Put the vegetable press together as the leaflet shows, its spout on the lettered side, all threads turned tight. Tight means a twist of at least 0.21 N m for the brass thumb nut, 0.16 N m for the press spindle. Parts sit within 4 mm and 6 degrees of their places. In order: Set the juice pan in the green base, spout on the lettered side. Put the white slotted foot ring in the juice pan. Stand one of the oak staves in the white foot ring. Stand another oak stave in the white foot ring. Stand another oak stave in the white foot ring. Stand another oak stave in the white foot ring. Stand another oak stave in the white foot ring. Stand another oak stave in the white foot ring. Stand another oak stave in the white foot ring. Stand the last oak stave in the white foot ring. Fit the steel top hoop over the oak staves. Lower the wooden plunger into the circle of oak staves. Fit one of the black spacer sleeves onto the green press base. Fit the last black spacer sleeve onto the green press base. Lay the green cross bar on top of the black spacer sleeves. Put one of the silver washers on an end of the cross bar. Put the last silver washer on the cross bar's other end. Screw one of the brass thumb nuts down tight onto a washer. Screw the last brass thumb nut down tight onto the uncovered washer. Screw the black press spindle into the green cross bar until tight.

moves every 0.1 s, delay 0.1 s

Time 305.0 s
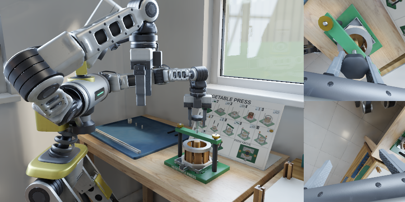C513 R494535411500600500511500599110e443514373 L546585504500600501595500470046e511539567

L500501500500555500500e500498500
L500501500500555500500
L499501500500554500500
L499501501500554500500
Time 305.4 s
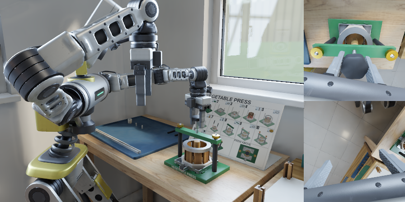C513 R494535411500600500511500599110e443514373 L546585504501600501542500409046e511539567

L499501500500555500500
L499501500500555500500
L499501500500554500500
L499501501500554500500
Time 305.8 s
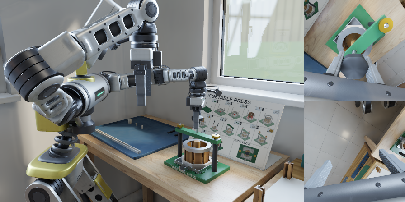C513 R494535411500600500511500599110e443514373 L546585504501600500461500408046e511540567

L499501501500555500500
L499501501500555500500
L499501501500554500500
L499501501500554500500
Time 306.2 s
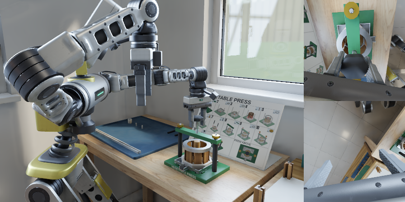C513 R494535411500600500511500599110e443514373 L546586504501600499405500467046e511541567

L499501501500555500500
L499501501500555500500
L500501501500554500500
L500501501500554500500
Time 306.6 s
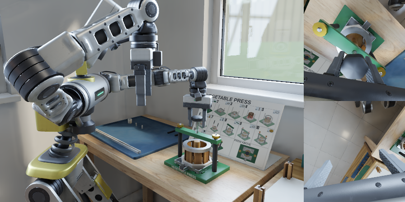C513 R494535411500600500511500599110e443514373 L546586504500600499412500548046e511542567

L500501501500555500500
L500501501500555500500
L500501501500554500500
L500501501500554500500
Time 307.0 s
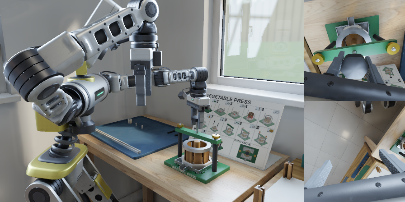C513 R494535411500600500511500599110e443514373 L546586504499600499477500597046e512542567

L500501501500554500500
L500501501500554500500
L500501501500551500500
L500501501500532500500
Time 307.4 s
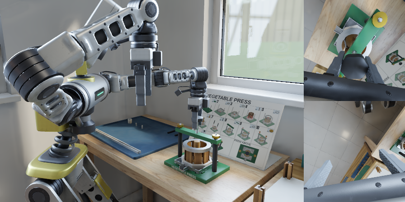C513 R494535411500600500511500599110e443514373 L546586504499600500556500583046e512543566

L500501500500511500500
hold
hold
L500501501500500500512
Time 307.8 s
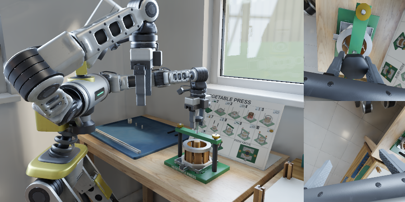C513 R494535411500600500511500599110e443514373 L546586504499600500577500563046e512543566

hold
L500500500
hold
L500499499500487500500
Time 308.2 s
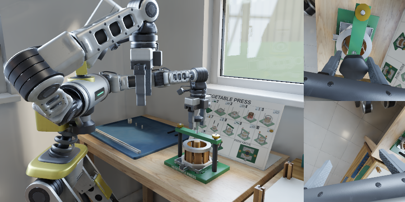C513 R494535411500600500511500599110e443514373 L546586505499600500578500563058e512543566

L500500500500465500500
L500500500500450500500
L500500500500446500500e500496500
L500500500500446500500
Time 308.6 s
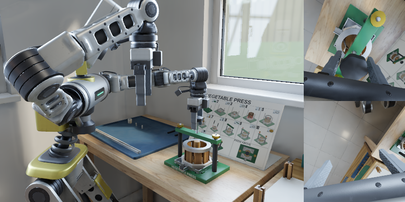C513 R494535411500600500511500599110e443514373 L546586504499600500542500591058e512543566

L500500500500446500500
L500500500500446500500
L500500500500445500500
L500500500500445500500
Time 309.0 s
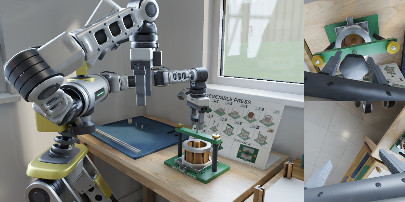C513 R494535411500600500511500599110e443514373 L546586504499600500461500592058e511542567

L500500500500446500500
L500500500500446500500
L500500500500446499500
L500500500500445499500
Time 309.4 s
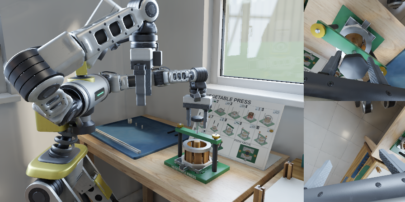C513 R494535411500600500511500599110e443514373 L546586504500600499405500533058e511542567

L500500500500445500500
L500500500500446500500
L500500500500446500500
L500500500500446500500
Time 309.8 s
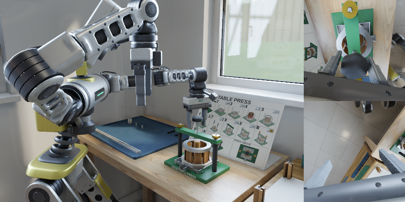C513 R494535411500600500511500599110e443514373 L546586504501600500412501452058e511541567

L500500500500446500500
L500500500500445500500e500494499
L500500500500445500500
L500500500500446500500
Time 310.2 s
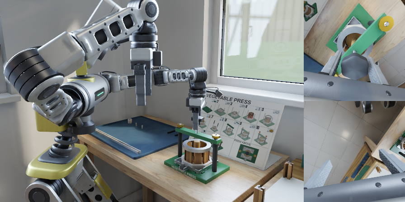C513 R494535411500600500511500599110e443514373 L546586504501600500477500403058e511540567

L500500500500446500500
L500500500500446500500
L500500500500446500500
L500500500500445500500
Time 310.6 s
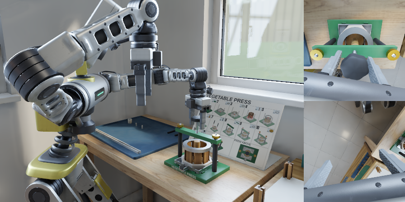C513 R494535411500600500511500599110e443514373 L546586504500600501557500418058e511540567

L500500500500445500500
L500500500500446500500
L500500500500446500500
L500500500500458500500
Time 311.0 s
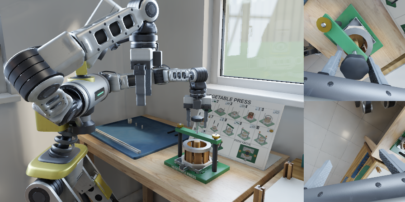C513 R494535411500600500511500599110e443514373 L546586504500600501599500487058e511539567

L500500500500480500500
hold
hold
L500500500500500500460
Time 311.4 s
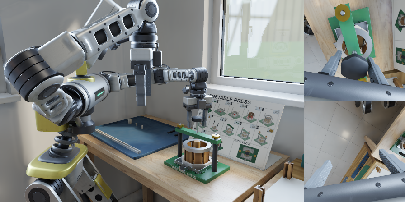C513 R494535411500600500511500599110e443514373 L546586504500600501597500525058e511539567

L500500500500500500460
L500500500500500500460
L500500500500500500490
L500500500500504500490
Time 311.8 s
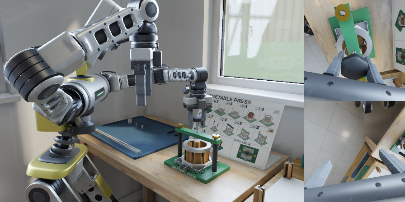C513 R494535411500600500511500599110e443514373 L546586504500600501597500525046e511539567

L500500500500524500490
L500500500500544500500
L500500500500553500500
L500500500500554500500
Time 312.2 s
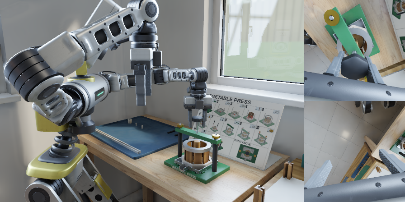C513 R494535411500600500511500599110e443514373 L546586504500600501600500490046e511539567

L499500500500554500500
L499500500500555500500
L499500500500555500500
L499500500500554500500
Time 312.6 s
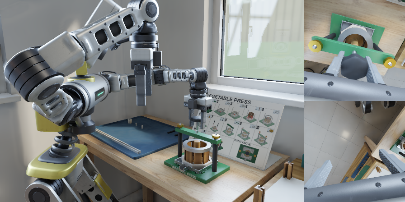C513 R494535411500600500511500599110e443514373 L546586504500600501560500420046e511540567

L499500500500554500500
L499500500500555500500
L499500500500555500500
L499500501500554500500
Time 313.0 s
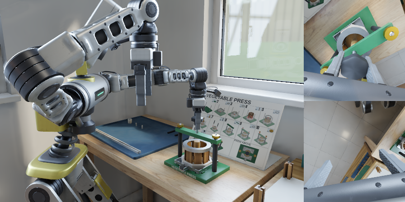C513 R494535411500600500511500599110e443514373 L546587504501600500481500402046e511541567

L499500501500554500500
L499500501500555500500
L499500501500555500500
L499500501500554500500
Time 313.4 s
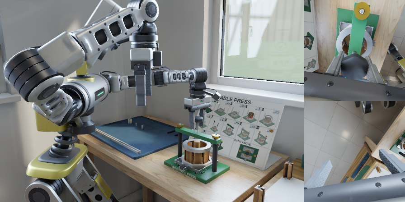C513 R494535411500600500511500599110e443514373 L546587504501600499414500448046e511542567

L499500501500554500500
L499500501500555500500
L500500501500555500500
L500500501500554500500
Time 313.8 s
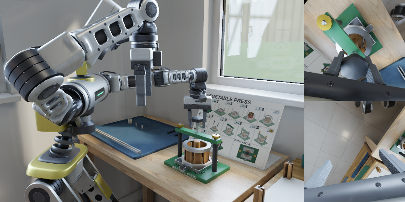C513 R494535411500600500511500599110e443514373 L546587504500600499404500529046e511542567

L500500501500554500500
L500500501500555500500
L500500501500555500500
L500500501500554500500
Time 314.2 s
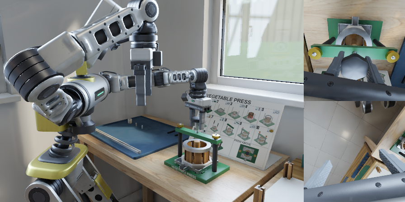C513 R494535411500600500511500599110e443514373 L546587504499600499458500591046e512543567

L500500501500554500500
L500500501500554500500
L500500501500554500500e500498500
L500500500500551500500
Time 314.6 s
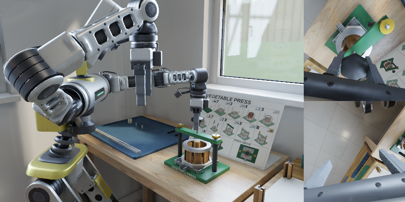C513 R494535411500600500511500599110e443514373 L546587504499600500538500592046e512543567

L500500500500532500500
L500500500500511500500
hold
hold
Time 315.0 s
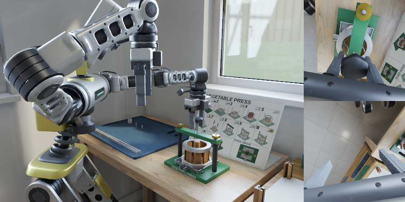C513 R494535411500600500511500599110e443514373 L546587504499600500577500563046e512543567

L500500500500500500512
hold
hold
hold
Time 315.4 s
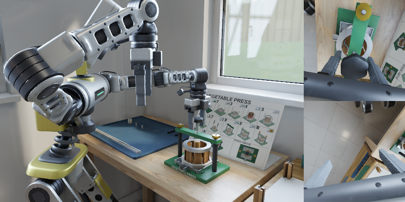C513 R494535411500600500511500599110e443514373 L546587504499600500577500563058e512543566

L500500500500487500500
L500500500500465500500
L500500500500451500500
L500500500500446500500
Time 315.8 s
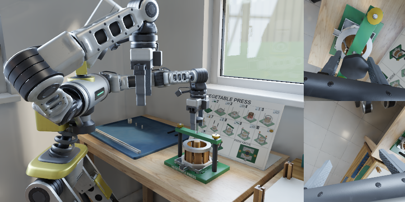C513 R494535411500600500511500599110e443514373 L546587504499600500551500586058e512543567

L500500500500445500500
L500500500500446500500
L500500500500446500500
L500500500500445500500
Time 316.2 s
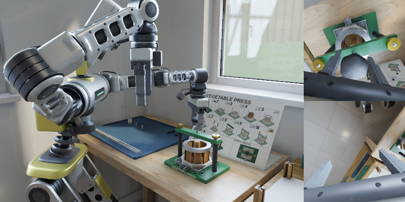C513 R494535411500600500511500599110e443514373 L546587504499600500471500596058e512543567

L500500500500445500500e499495502
L500500500500446500500
L500500500500446500500
L500500500500446500500
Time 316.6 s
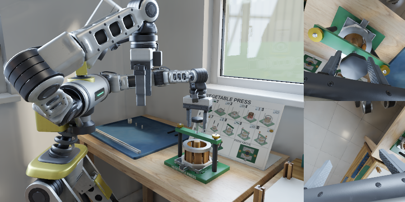C513 R494535411500600500511500599110e443514373 L546587504500600499409500542058e511542567

L500500500500446499500
L500500500500446499500
L500500500500445500500
L500500500500445500500
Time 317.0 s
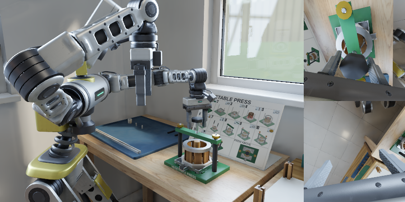C513 R494535411500600500511500599110e443514373 L546587504501600500408501461058e511541567

L500500500500446500500
L500500500500446500500
L500500500500446500500
L500500500500446500500
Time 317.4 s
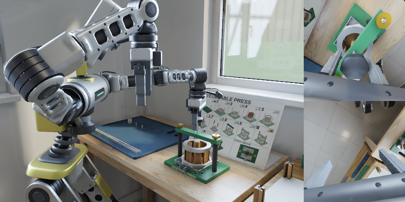C513 R494535411500600500511500599110e443514373 L546587504501600500467500406058e511541567

L500500500500445500500
L500500500500445500500
L500500500500446500500
L500500500500446500500
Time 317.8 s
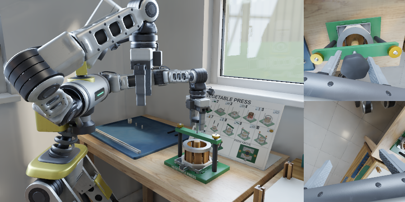C513 R494535411500600500511500599110e443514373 L546587504500600501548500412058e511541567

L500500500500446500500
L500500500500445500500
L500500500500445500500
L500500500500446500500
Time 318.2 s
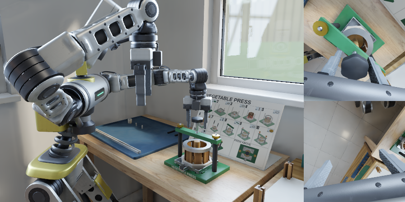C513 R494535411500600500511500599110e443514373 L546587504500600501597500477058e511541567

L500500500500458500500
L500500500500480500500
hold
hold
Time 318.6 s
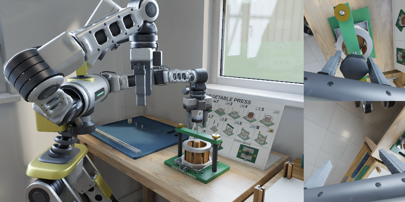C513 R494535411500600500511500599110e443514373 L546587504500600501597500525058e511540567

L500499500500501500460
L500500500500500500460
L500500500500500500460
L500500500500500500490
